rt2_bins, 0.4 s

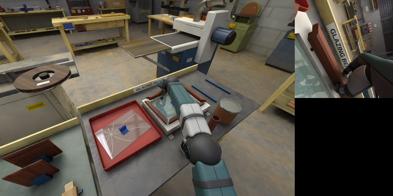R 431 743 81, 46 12 -88, -5 99 10, 11, tips 15 29 125, 16 67 126, 6 44 74. Base. Head 59 43. Camera -17 244 622, 38 62 -68, 85 -52 0

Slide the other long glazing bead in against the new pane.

0 128 128 128 128 128 128 255 129 137 125 129 119 125 128 128 126 128 128 128 128 128
